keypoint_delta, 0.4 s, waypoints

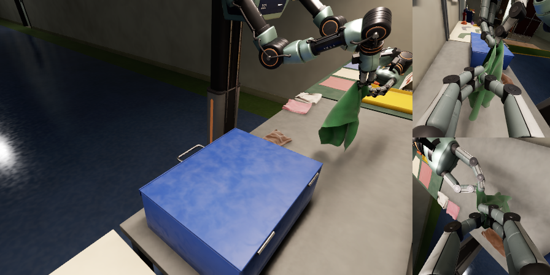R 564 293 845, 35 84 41, -9 47 -88, 0, tips 0 3 143, 12 3 146, -12 5 147. L 625 341 870, -76 31 -57, -64 -16 76, 0, tips 0 3 145, 12 -3 147, -12 0 146. Base. Camera 1458, 0 54 84, 100 0 0

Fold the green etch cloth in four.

R500499500500501500500501500t500524483i500477486m500475486 L500500500t500470479i500526485m500522487 B500499500
